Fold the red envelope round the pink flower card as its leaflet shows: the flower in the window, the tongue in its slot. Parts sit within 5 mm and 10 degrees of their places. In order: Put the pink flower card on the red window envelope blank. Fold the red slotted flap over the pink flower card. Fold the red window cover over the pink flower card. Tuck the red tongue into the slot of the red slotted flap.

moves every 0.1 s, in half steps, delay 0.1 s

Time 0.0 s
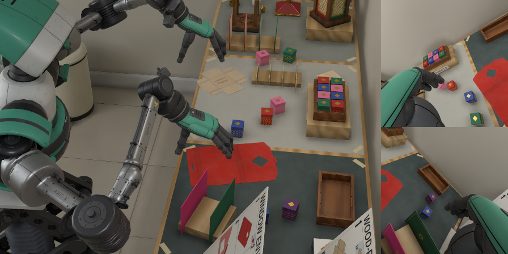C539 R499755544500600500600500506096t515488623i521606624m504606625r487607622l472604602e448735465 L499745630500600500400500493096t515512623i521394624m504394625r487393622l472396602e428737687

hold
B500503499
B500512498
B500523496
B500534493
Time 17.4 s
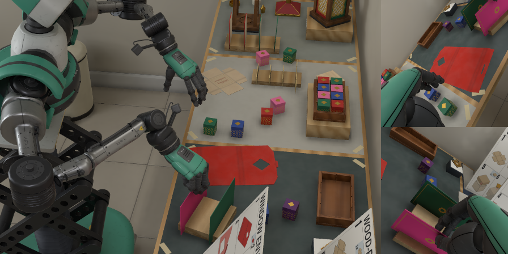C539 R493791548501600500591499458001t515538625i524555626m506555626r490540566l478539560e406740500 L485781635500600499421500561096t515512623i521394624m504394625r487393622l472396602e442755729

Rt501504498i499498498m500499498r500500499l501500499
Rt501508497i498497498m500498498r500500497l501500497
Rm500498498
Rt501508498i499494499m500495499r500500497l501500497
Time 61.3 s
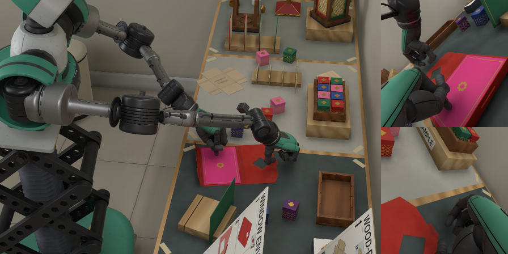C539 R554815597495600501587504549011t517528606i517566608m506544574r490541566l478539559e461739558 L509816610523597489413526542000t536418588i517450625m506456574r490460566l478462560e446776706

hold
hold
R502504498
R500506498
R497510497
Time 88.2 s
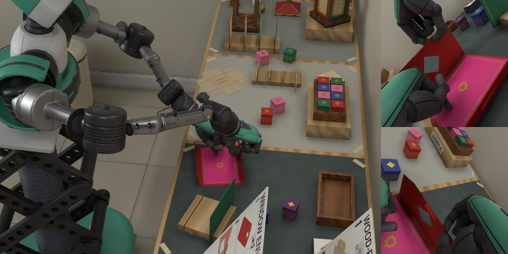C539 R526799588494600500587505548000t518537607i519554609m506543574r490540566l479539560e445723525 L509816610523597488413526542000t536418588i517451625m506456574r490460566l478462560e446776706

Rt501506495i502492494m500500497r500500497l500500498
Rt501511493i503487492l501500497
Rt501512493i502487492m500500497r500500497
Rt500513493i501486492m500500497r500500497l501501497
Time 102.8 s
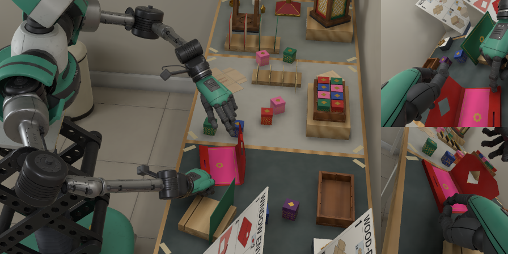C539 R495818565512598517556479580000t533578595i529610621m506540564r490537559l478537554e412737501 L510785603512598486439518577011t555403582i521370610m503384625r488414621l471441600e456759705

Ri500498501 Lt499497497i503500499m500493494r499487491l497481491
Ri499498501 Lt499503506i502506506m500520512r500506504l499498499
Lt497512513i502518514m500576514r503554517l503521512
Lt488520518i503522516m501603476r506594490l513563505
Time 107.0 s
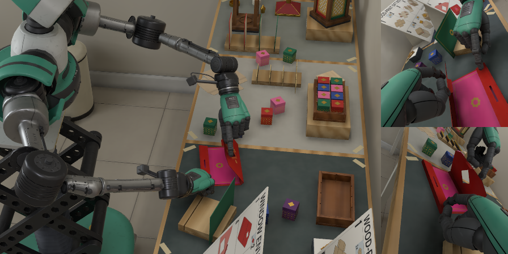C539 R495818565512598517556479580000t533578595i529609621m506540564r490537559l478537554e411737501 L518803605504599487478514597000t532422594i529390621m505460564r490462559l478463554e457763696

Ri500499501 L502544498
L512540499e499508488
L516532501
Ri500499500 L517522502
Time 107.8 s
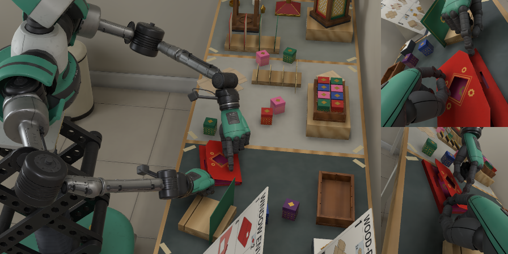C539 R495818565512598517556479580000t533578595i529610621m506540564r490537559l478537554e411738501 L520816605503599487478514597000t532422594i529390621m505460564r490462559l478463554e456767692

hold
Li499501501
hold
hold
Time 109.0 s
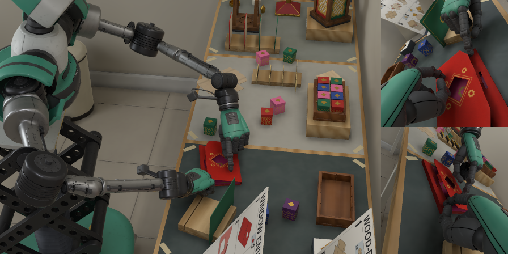C539 R495818565512598517556479580000t533578595i529610621m506540564r490537559l478537554e411738501 L519816605503599487478514597000t532422594i528390621m505460564r490462559l478463554e456767693

hold
L498500500
L496500501
L496502501i501500500
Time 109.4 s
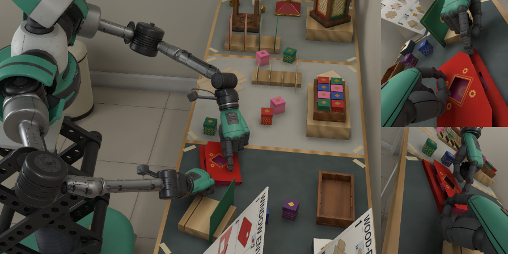C539 R495818565512598517556479580000t533578595i529610621m506540564r490537559l478537554e411738501 L519816605503599487478514597000t532422594i529390622m505460564r490462559l478463554e456767693

hold
L498500500i500499499
hold
Li500500499
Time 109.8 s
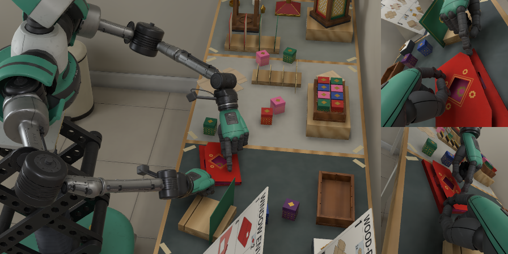C539 R495818565512598517556479580000t533578595i529610621m506540564r490537559l478537554e411738501 L519816605503599487478514597000t532422594i529390621m505460564r490462559l478463554e455767693

Li500501500
hold
Li500502501
hold
L500502498i500502501
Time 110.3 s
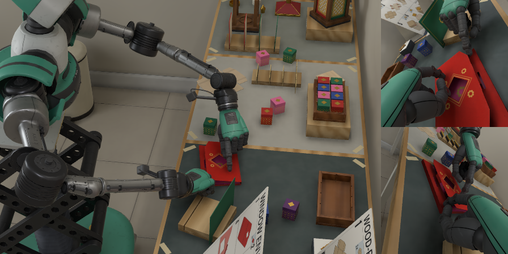C539 R495818565512598517556479580000t533578595i529610621m506540564r490537559l478537554e411738501 L519816605503599487478514597000t532422594i529390621m505460564r490462559l478463554e455768694

L498504498
L498506500
L498506502
L498506500
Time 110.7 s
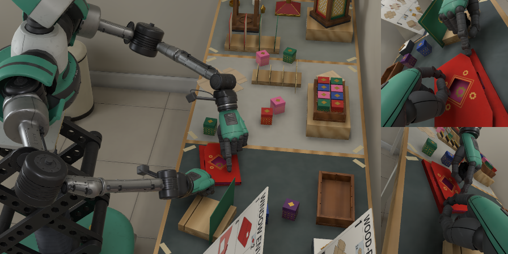C539 R495818565512598517556479580000t533578595i529610621m506540564r490537559l478537554e411738501 L518817605503599487478514597000t532422594i529391621m505460564r490462559l478463554e455768693

L500506500i500501501
L500504500
hold
hold
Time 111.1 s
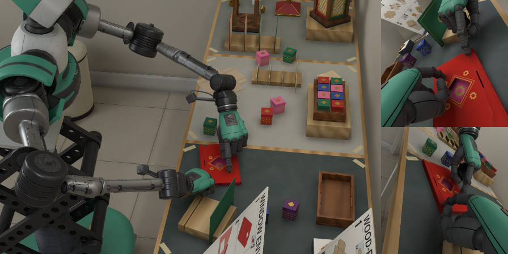C539 R495818565512598517556479580000t533578595i529610621m506540564r490537559l478537554e411737501 L518817605503599486478514597000t532422594i529390621m505460564r490462559l478463554e455768693

R500498500 L500500500i500501500
R500494500 L500496500
R500488500 L500490500
R498480500 L498482500
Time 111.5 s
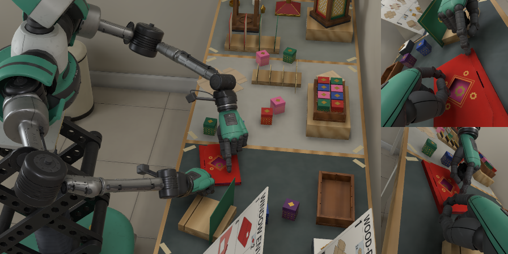C539 R495817565512598516556480580000t533578595i529609622m506540564r490537559l478537554e411737501 L518817605503599486478514597000t532422594i529390621m505460564r490462559l478463554e455768694

R496474499i500501500 L497474507
R491468496 L497466515
R484452493 L493450526
R478434492 L492434537
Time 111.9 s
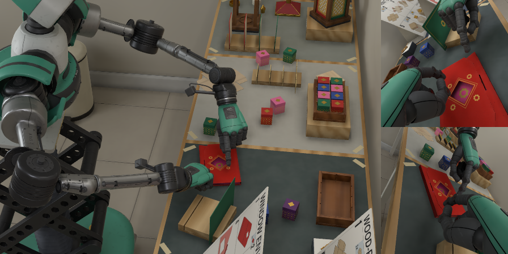C539 R493811564512598516556480580000t533578595i529610622m506540564r490537559l478537554e408736500 L518811607503599487478514597000t532422594i529391621m505460564r490462559l478463554e455767696

R473424489 L489424543e500468547
R473420489 L489420545
R475422489 L489422545
R477428491 L490428541
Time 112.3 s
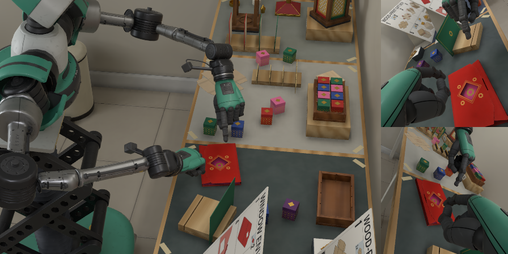C539 R488795562513598516556479580000t533578595i529610622m506540564r490537559l478537554e398736498 L516795616504599487478514596000t532422594i529391621m505460564r490462559l478463554e455761705

R482444494 L494444530
R487464495 L496464521
R495482497 L498482511
hold
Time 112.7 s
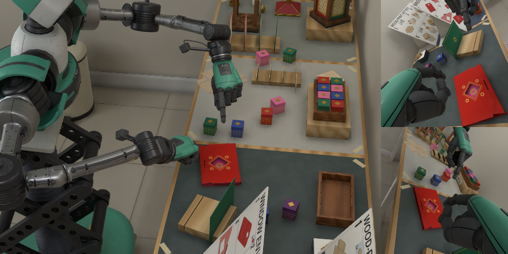C539 R485784560513598516557480580000t533578595i529610622m506540564r490537559l478537554e391737497 L515784622503599486478514596000t532422594i529391621m505460564r490462559l478463554e454757711

hold
hold
R498500500
hold
Lt500502502
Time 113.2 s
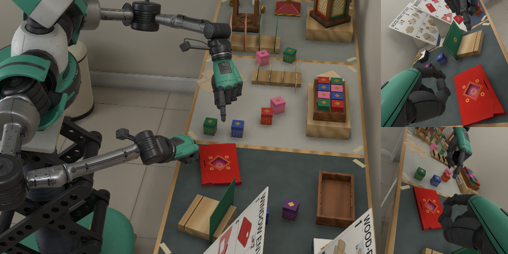C539 R485784561512598516557480580000t533578595i529610622m506540564r490537559l478537554e391737497 L515784622503599487478514597000t532422594i529391621m505460564r490462559l478463554e454756711

R500500500 Lt499515515i498501501m500502511r500502504l500500501
Lt494547531i495502502m500490540r500501528l502505511
Lt489573528i493506503m499459557r497473558l500494540
Lt487567515i494504502m499435546r497437556l496460552
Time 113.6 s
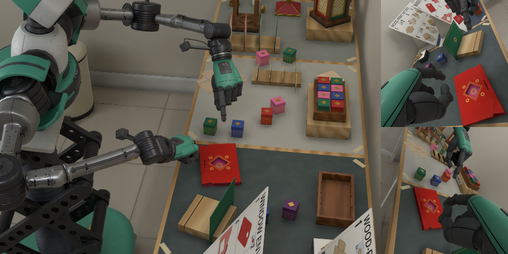C539 R485784561512598516557480580000t533578595i529610622m506540564r490537559l478537554e391737497 L515784622503599487478514597000t531438611i527391622m505462579r490466567l479465557e454756711

Lt488547499i497502501m499445521r498436533l493429533
Lt492524495m499470503r500460506l496443509
Lm500489499r500484498l497472495
Lr500491498l500493497
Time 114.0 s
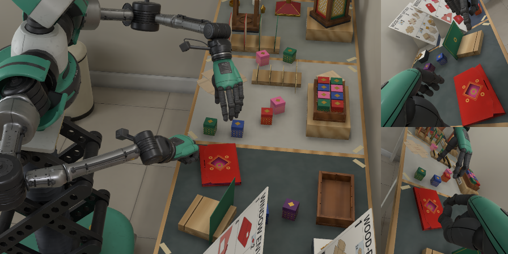C539 R485784561512598516557480580000t533578595i529610622m506540564r490537559l478537554e391737497 L515784622503599487478514597096t517507624i521394624m504398626r488402623l473406607e454756711

Rt500498502m500500501
Rt498484516i498499501m500498512r500498504l500500501
Rt494457530i495497502m499510541r499499529l502495512
Rt487432528i493496502m499541556r497526557l500506540
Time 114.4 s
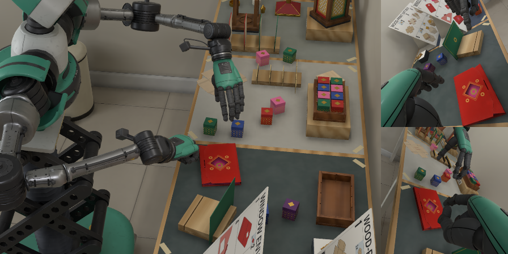C539 R485784561512598516557480580000t533575599i528610622m506539567r490537559l478537555e391737497 L515784622503599487478514597096t515512623i521395624m504394625r488394621l473399604e454756711

Rt486429513m498565546r497563556l496540552
Rt488449500i497498501m499555521r498564533l493570533
Rt493473496m500528504r500541507l495560507
Rm500511499r500516498l497528495
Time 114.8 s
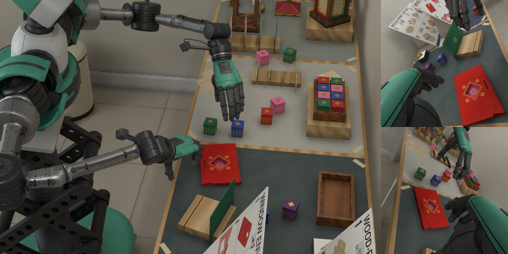C539 R485784561512598516557480580088t519498626i522606624m504596626r487587623l476572609e391737497 L515784622503599487478514597096t515512623i521395624m504394625r488394621l473399604e454756711

Rr500509498l500507497
hold
Rr500504500l499502499
hold
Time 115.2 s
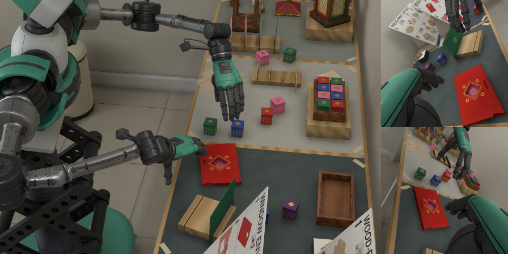C539 R485784561512598516557480580096t515488623i521606624m504606625r488605621l473601604e391737497 L515784622503599487478514597096t515512623i521395624m504394625r488394621l473399604e454756711

hold
hold
hold
hold
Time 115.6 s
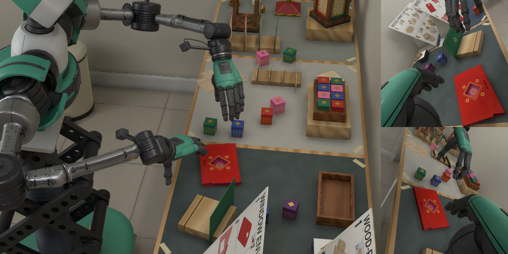C539 R485784561512598516557480580096t515488623i521606624m504606625r488607622l472603603e391737497 L515784622503599487478514596096t515512623i521395624m504394625r488394621l473399604e454756711

hold
hold
hold
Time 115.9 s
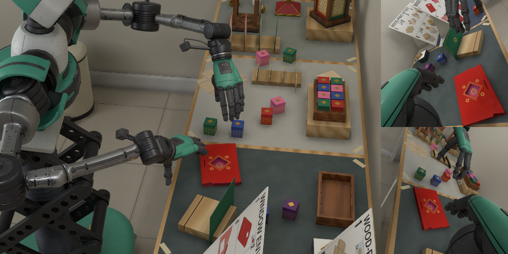C539 R485784561512598516557480580096t515488623i521606624m504606625r488607622l472603603e391737497 L515784622503599487478514597096t515512623i521395624m504394625r488394621l473399604e454756711

hold
hold
hold
hold
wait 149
done
